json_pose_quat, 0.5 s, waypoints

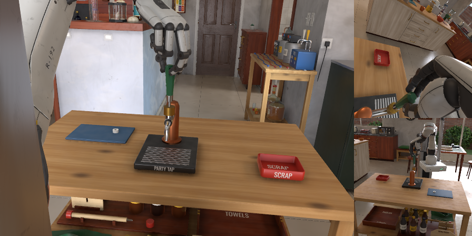R 542 -359 291, -1 0 -100, -87 -49 1, 24, tips 22 45 177, 34 90 178, 9 90 178, -14 57 94, -30 56 84. Camera -264 -118 443, 89 -30 -34, -31 -95 3
{"arm": {"position": [0.542, -0.359, 0.291], "rotation": [0.003, 0.863, -0.505, -0.001], "gripper": 0.024, "thumb": [0.022, 0.045, 0.177], "index": [0.034, 0.090, 0.178], "middle": [0.009, 0.090, 0.178], "ring": [-0.014, 0.057, 0.094], "little": [-0.030, 0.056, 0.084]}}

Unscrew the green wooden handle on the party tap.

{"arm": {"position": [0.541, -0.357, 0.290], "rotation": [0.003, 0.909, -0.416, -0.005], "gripper": 0.005, "thumb": [0.024, 0.073, 0.166], "index": [0.032, 0.073, 0.173], "middle": [0.008, 0.075, 0.172], "ring": [-0.014, 0.057, 0.088], "little": [-0.029, 0.057, 0.079]}}
